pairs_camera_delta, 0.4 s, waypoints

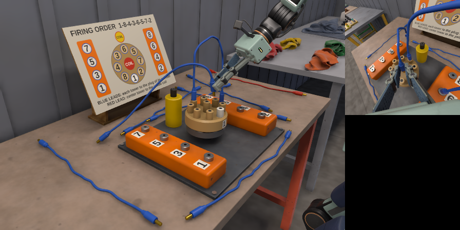R 141 -101 904, -69 71 10, -27 -38 89, 16. Base. Camera 1311, 0 -89 -45

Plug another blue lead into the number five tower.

position x=-21 y=-4 z=+36 rotation rx=+1.0 ry=-4.3 rz=+7.7 grip=-16 | base forward=+0 left=+0 turn_left=+0.0
